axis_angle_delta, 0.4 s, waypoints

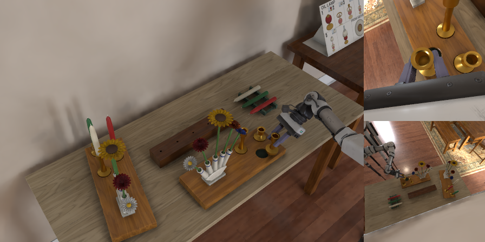R 580 389 121, 16 69 -71, 97 -23 0, 32. Base. Camera 56 1245 1202, 56 -42 -72, -60 -80 -1

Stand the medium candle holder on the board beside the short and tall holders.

position: 2.5 2.8 -1.3; gripper: 0.0
base: 0.0 0.0 0.0
